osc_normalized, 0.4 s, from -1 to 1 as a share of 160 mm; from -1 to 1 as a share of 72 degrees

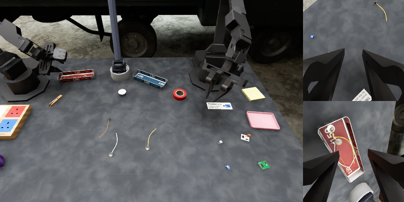R 17 -279 84, -48 23 -85, -85 13 51, 42. L 349 354 159, 40 -40 -83, -78 -62 -8, 26. Camera 774 111 614, -68 5 -73, 7 100 0

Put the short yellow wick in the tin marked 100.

[0.092, -0.098, 0.264, 0.005, -0.007, 0.006, -0.81, 0.045, -0.211, -0.122, 0.195, -0.169, -0.374, 0.21]
